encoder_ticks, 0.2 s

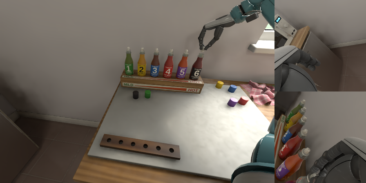R joints -24 97 66 57 108 -83 -39, 478 -639 257, 10 3 -99, 96 25 10, 1, tips 15 38 124, 24 56 126, 6 52 125. L joints 125 84 -57 118 96 -105 34, 402 398 323, 0 0 -100, -100 0 0, 96, tips 15 12 123, 21 -106 124, 4 -106 125. Torso joints 183. Base. Head -36 39. Camera 194 -50 446, 63 -45 -63, -58 -81 0
1779,3154,2794,2699,3276,1098,1604,1,15,38,124,24,56,126,6,52,125,3468,3007,1397,3386,3144,852,2432,96,15,12,123,21,-106,124,4,-106,125,183,0,0,2048,1644,2489

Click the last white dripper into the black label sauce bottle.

1780,3151,2793,2704,3274,1100,1604,0,17,47,121,22,48,123,6,49,124,3468,3007,1397,3386,3144,852,2432,96,15,12,123,21,-106,124,4,-106,125,183,0,0,2048,1644,2489
